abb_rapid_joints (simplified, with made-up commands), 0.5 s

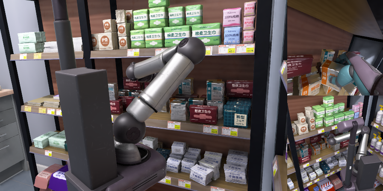R joints 24 45 94 118 -117 89 133, 506 244 1065, 58 21 -78, 77 -43 46, 36, tips 15 20 125, 21 71 125, 4 70 125, -13 67 122, -28 67 110. Torso joints 607. Base. Camera -391 -607 1330, 64 73 -25, 74 -67 -7
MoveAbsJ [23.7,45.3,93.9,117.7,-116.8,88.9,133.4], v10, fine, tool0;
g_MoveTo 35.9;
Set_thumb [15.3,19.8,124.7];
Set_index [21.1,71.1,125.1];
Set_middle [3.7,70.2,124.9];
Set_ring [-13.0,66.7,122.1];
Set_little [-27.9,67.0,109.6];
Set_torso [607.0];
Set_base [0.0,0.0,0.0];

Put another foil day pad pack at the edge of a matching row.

MoveAbsJ [38.1,55.2,106.0,132.5,-123.1,65.9,121.7], v200, fine, tool0;
g_MoveTo 21.5;
Set_thumb [15.4,23.9,124.6];
Set_index [21.1,69.8,124.6];
Set_middle [3.7,69.1,124.4];
Set_ring [-12.7,65.3,121.8];
Set_little [-27.9,67.6,109.5];
Set_base [0.0,-0.1,0.0];
